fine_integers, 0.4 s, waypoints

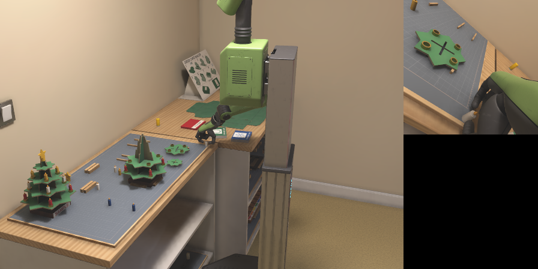R 284 -355 23, -2 -10 -99, 97 -22 0, 13, tips 18 27 106, 17 67 108, 6 43 74, -10 40 66. Base. Camera -221 1700 949, 23 -90 -38, -97 -24 -1
28392,-35524,2336,24014,19155,-1292,1309,1751,2695,10638,1747,6692,10794,636,4315,7373,-970,3996,6563,0,0,0

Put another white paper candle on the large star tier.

28392,-35524,2136,23988,19178,-1319,651,1751,3195,10638,1747,6192,10794,636,4334,7349,-972,3995,6572,1,0,-4
